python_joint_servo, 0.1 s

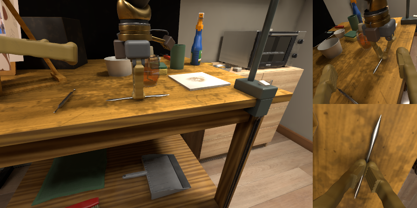R joints 127 -4 24 85 -24 -46 128, 510 -78 15, 0 0 -100, -100 5 0, 0. L joints 75 59 93 128 25 16 54, 471 66 124, 54 -81 -22, -83 -56 0, 100. Torso joints 378. Camera 176 -26 152, 86 -25 -45, -28 -96 0
right.servo_j([2.217, -0.076, 0.423, 1.479, -0.417, -0.799, 2.236])
right.gripper.move(0.000)
left.servo_j([1.311, 1.035, 1.622, 2.230, 0.437, 0.271, 0.935])
left.gripper.move(0.100)
torso.move(0.378)

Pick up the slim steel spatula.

right.servo_j([2.216, -0.066, 0.438, 1.496, -0.446, -0.794, 2.166])
